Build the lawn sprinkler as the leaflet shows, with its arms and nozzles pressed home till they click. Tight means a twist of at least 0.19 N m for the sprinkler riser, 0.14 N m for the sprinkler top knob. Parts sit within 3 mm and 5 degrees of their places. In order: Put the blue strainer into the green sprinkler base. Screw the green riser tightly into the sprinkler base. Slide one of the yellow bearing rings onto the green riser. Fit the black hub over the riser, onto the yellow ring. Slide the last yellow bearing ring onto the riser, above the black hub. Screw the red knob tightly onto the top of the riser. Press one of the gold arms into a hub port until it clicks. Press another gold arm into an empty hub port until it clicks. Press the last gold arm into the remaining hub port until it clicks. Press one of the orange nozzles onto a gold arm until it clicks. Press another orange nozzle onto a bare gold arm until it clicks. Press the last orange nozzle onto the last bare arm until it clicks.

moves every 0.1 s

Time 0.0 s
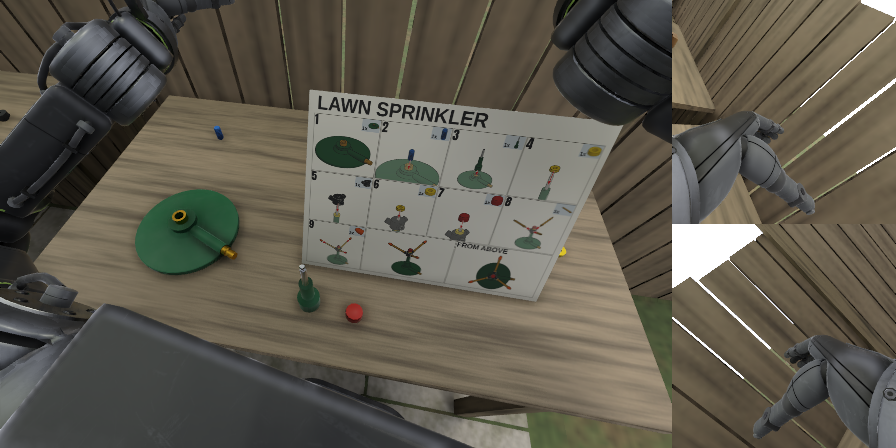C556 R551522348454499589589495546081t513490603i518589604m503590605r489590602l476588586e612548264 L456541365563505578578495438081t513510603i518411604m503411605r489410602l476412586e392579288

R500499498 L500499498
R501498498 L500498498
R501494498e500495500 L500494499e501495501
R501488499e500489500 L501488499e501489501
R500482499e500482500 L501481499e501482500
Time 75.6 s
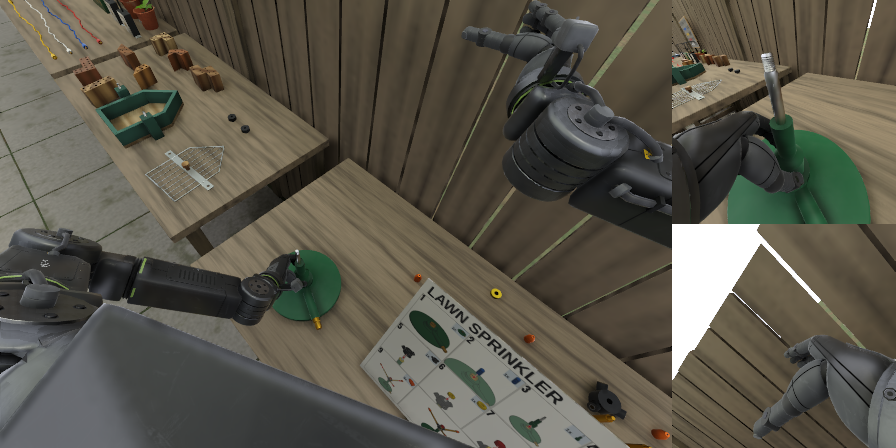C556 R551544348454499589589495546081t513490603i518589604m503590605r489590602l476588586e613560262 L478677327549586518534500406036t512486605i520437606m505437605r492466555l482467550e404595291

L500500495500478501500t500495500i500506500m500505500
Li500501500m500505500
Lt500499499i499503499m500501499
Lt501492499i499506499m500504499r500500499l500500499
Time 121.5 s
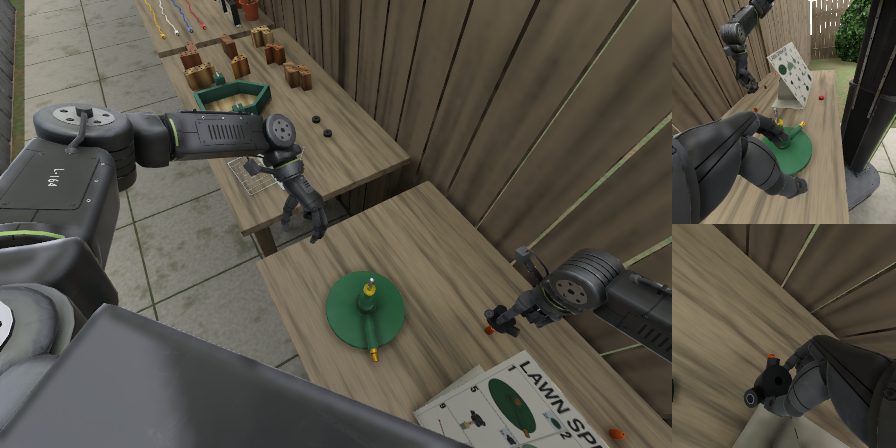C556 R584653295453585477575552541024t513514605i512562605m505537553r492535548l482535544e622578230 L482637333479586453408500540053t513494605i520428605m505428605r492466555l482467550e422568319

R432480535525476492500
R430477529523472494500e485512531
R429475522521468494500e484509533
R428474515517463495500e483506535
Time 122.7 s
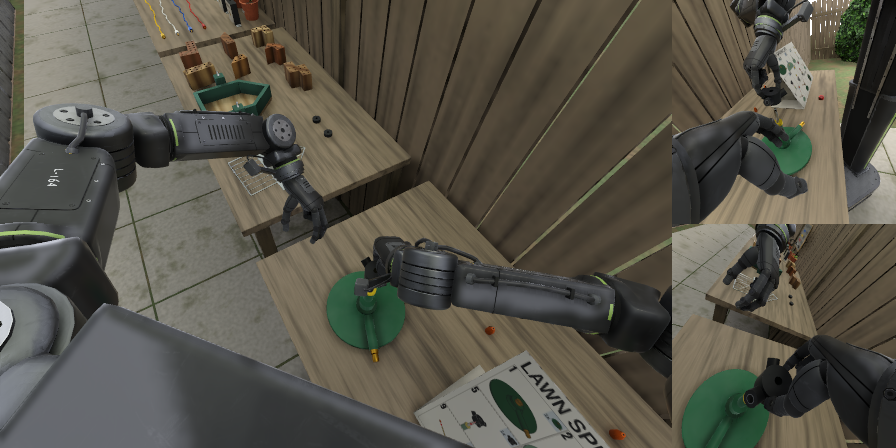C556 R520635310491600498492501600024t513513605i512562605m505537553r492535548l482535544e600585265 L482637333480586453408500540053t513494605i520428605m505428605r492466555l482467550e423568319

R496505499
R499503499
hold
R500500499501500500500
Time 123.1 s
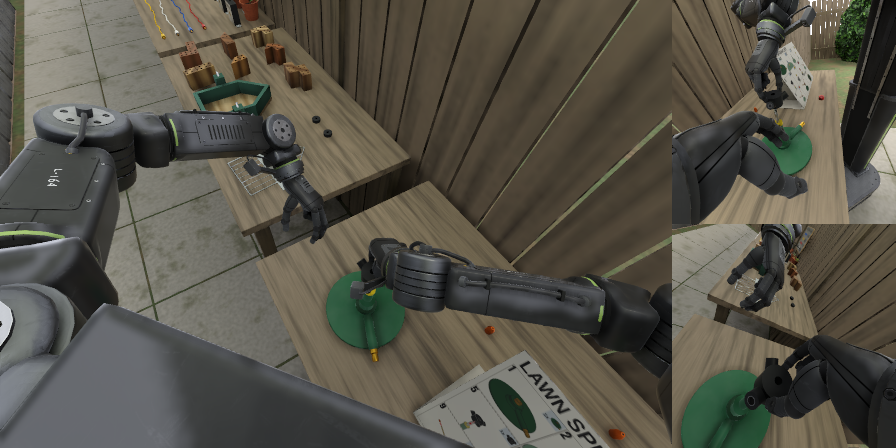C556 R519637310491600499492501600024t512514604i513562605m505537553r492536547l482535543e598586266 L482637333479586453408500540053t513494605i520428605m505428605r492466555l482467550e422568319

hold
hold
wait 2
Rt503514498i501486497r499501500
R502500498
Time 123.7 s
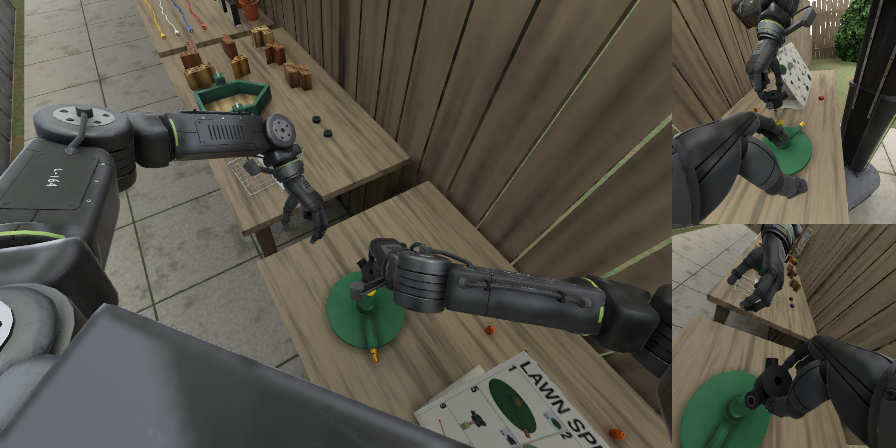C556 R519637310491600499492500600024t512514604i513562605m505537553r492536547l482535543e598586266 L482637333480586453408500540053t513494605i520428605m505428605r492466555l482467550e423568319

hold
R502500498
hold
hold
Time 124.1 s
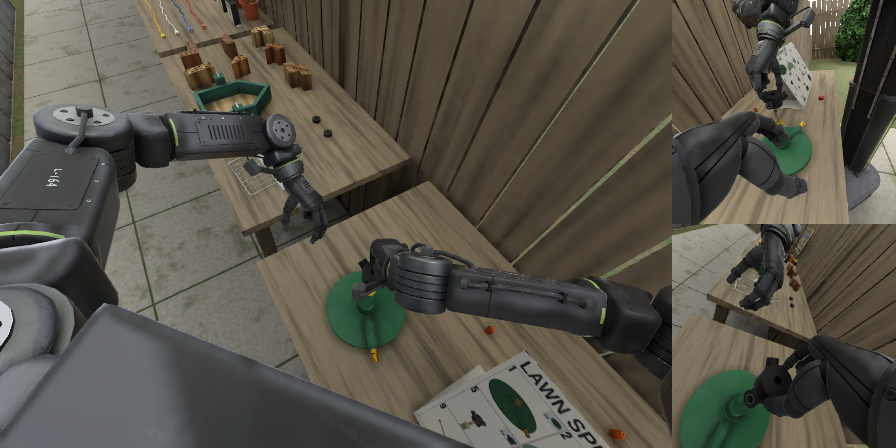C556 R520637310491600499492500600024t513514604i513562605m505537553r491536547l482535543e599586265 L482637333480586453408500540053t513494605i520428605m505428605r492466555l482467550e423568319

hold
R502504500500500503500
R503509500500500505500
R503511500
R502511499
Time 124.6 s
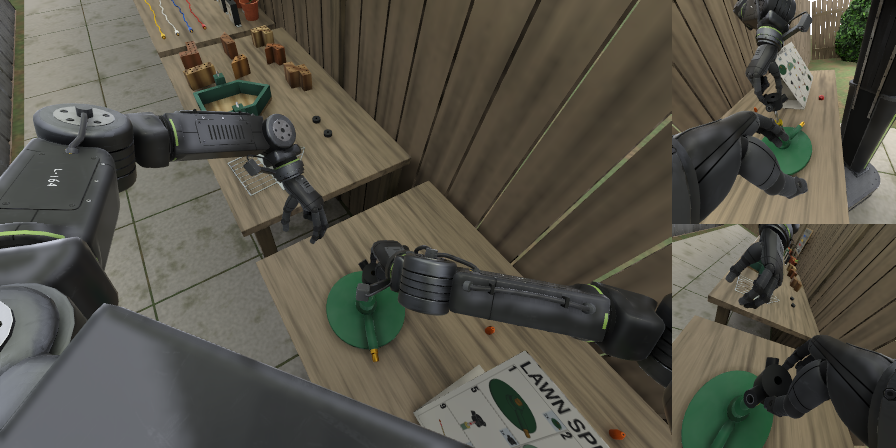C556 R520639310488599499492500600024t513514604i513562605m505537553r491536547l482535543e600587263 L482637333480586453408500540053t513494605i520428605m505428605r492466555l482467550e423568319

R501514499500500501500
R500517499
R500520499
R500522498e496507498
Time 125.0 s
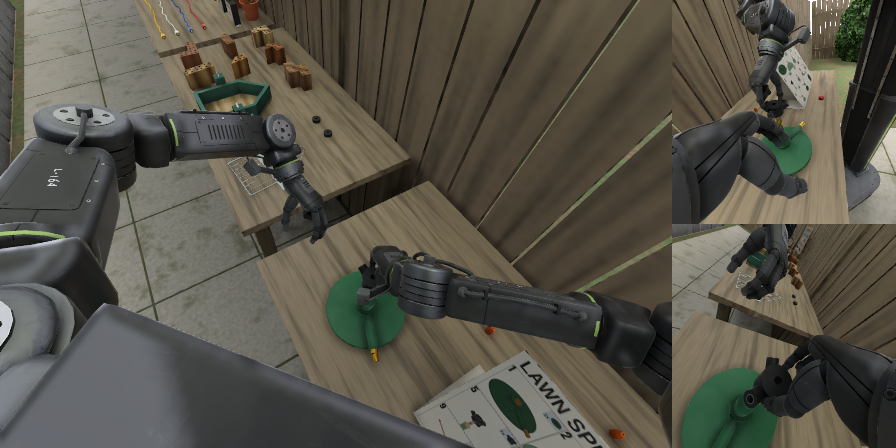C556 R520645310487599499491500600024t513514604i513562605m505537553r491536547l482535543e599590262 L482637333480586453408500540053t513494605i520428605m505428605r492466555l482467550e423568319

R501522498
R501520498
R501514498
hold
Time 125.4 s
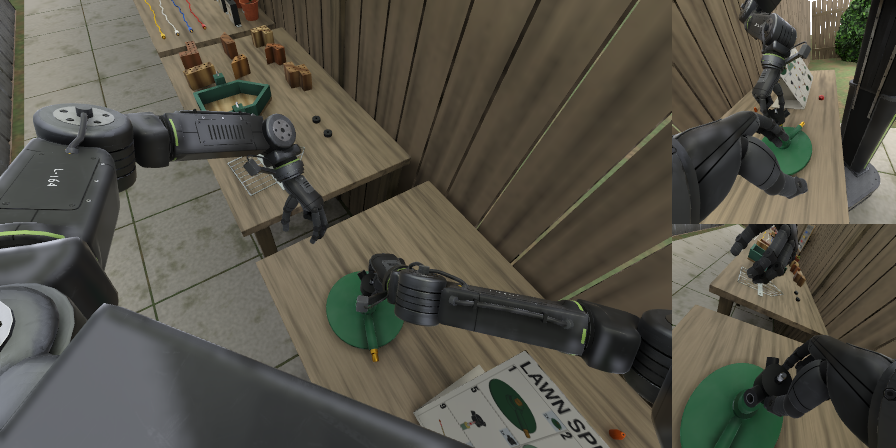C556 R520652310487599499491500600023t513514604i513562605m505537553r491536547l482535543e598593261 L482637333480586453408500540053t513494605i520428605m505428605r492466555l482467550e423568319

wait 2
Rm500501499
Rt500510499i500492499m500501500
Rt500499502i500503502m500500502r500499501l500500501
Rt500489502i500517501m500498506r500500501l500500502
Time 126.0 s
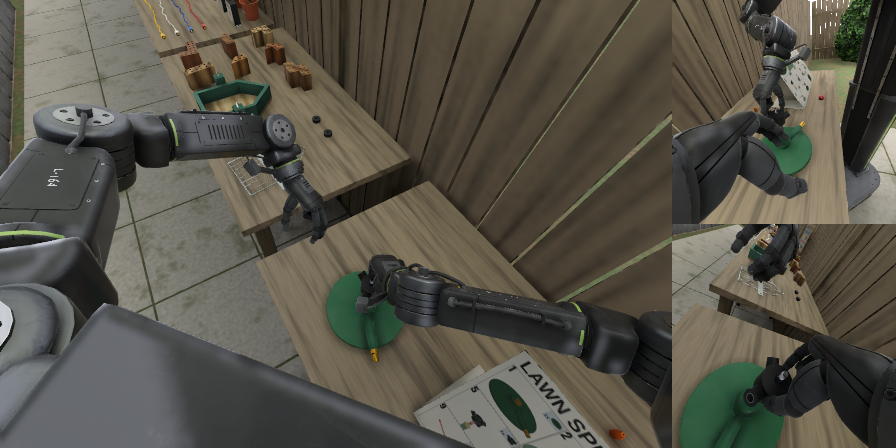C556 R520653310487599499492500600025t513514605i512564606m505538553r491536547l481535543e598593260 L482637333480586453408500540053t513494605i520428605m505428605r492466555l482467550e423568319

Rt499479499i500522499m500500506r500499504l500499502
Rt500481498i500518498m500500505r501498507l500499504
Rt499485497i500512497m500500505
Rr500499504l501500502
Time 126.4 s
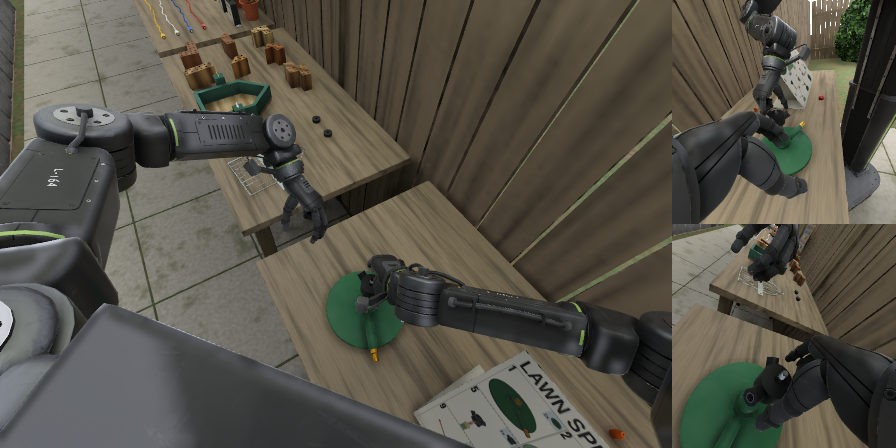C556 R520653310487599499492500600056t513493604i513586605m505537560r492534554l481534547e598593260 L482637333480586453408500540053t513494605i520428605m505428605r492466555l482467550e423568319

Rr500500502l501499503
Rl501499503
R500498499l500500501
R502487499l500500501
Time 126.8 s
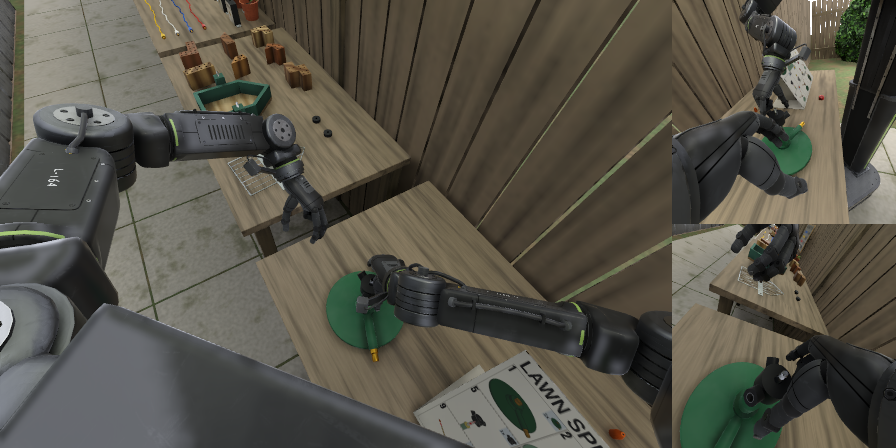C556 R520653310487599499492500600060t512489603i513587604m505537562r492534556l482533549e598593261 L482637333480586453408500540053t513494605i520428605m505428605r492466555l482467550e423568319

R504475498499501501500t500503501i500497501
R510465491492504505500t500508501i500492498
R513461481484507510500t500511498i500488493
R508461465477509521500t500511493i500489488e528478484
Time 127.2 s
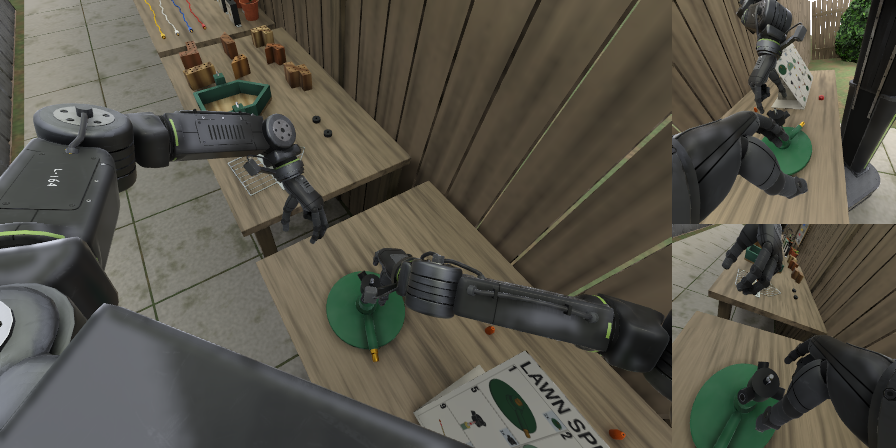C556 R523643307481598492495507600048t512497604i513578603m505537563r492534556l482533550e603588260 L482637333480586453408500540053t513494605i520428605m505428605r492466555l482467550e423568319

R498467453473509531500t500511488i500490488
R482484447478511540500t501510489i501491493
R473502446484514543500t500509493i500496497
R482516440488517539500t500504496i500497499
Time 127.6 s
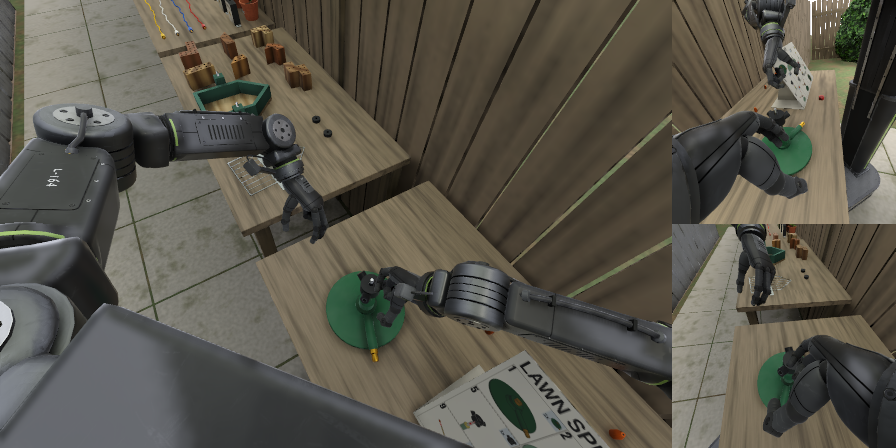C556 R517635291442577473499532595029t513510592i513566592m505537563r492534556l482533550e611589247 L482637333480586453408500540053t513494605i520428605m505428605r492466555l482467550e422568319

R498521433489517533500t500502499
R513525428488517527500t500502499i500499500
R520528427486517523500t500504499i500497499m500500499r500500499l500500499
R522530428486517520500t500502500i500499500m499500500r499500500l501500500
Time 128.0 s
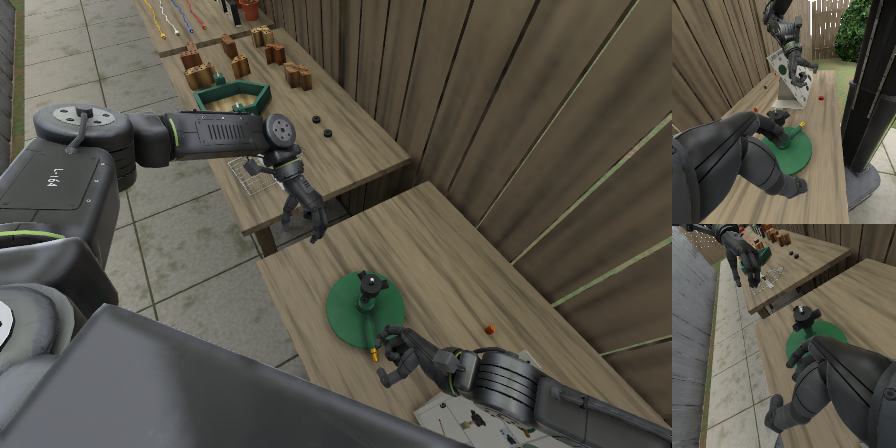C556 R518642268414548480505546589025t513514590i513565591m505537562r492534556l482533550e616593217 L482637333480586453408500540053t513494605i520428605m505428605r492466555l482467550e422568319

R522532429486518519500t500502500i500498500m500500499
R520531432488519517500t501499500i500501500m500500501l500500501
R518530434490519516500i500501500
R518528435492519515500r501500500
